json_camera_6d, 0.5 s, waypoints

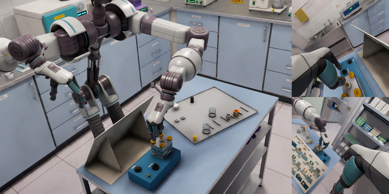R -309 9 1189, 9 84 54, 93 13 -35, 119, tips 21 -14 152, 30 130 154, 6 130 155. L 51 172 1372, 8 85 52, 53 -48 70, 15, tips 22 -33 153, 23 -83 154, 9 -54 93. Base. Camera 1075, -8 -84 -53
{"right": {"position": [-0.309, 0.009, 1.189], "rotation": [0.369, -0.529, 0.764, 0.925, 0.133, -0.355], "gripper": 0.119, "thumb": [0.021, -0.014, 0.152], "index": [0.030, 0.130, 0.154], "middle": [0.006, 0.130, 0.155]}, "left": {"position": [0.051, 0.172, 1.372], "rotation": [-0.845, -0.220, 0.487, 0.529, -0.475, 0.703], "gripper": 0.015, "thumb": [0.022, -0.033, 0.153], "index": [0.023, -0.083, 0.154], "middle": [0.009, -0.054, 0.093]}, "base": [0.000, 0.000, 0.000]}

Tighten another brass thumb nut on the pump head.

{"right": {"position": [-0.309, 0.009, 1.189], "rotation": [0.369, -0.528, 0.765, 0.925, 0.133, -0.355], "gripper": 0.119, "thumb": [0.021, -0.014, 0.152], "index": [0.030, 0.130, 0.154], "middle": [0.006, 0.130, 0.155]}, "left": {"position": [0.040, 0.173, 1.384], "rotation": [-0.995, 0.096, 0.012, -0.038, -0.507, 0.861], "gripper": 0.015, "thumb": [0.022, -0.033, 0.153], "index": [0.023, -0.083, 0.154], "middle": [0.009, -0.054, 0.092]}, "base": [0.000, 0.000, 0.000]}
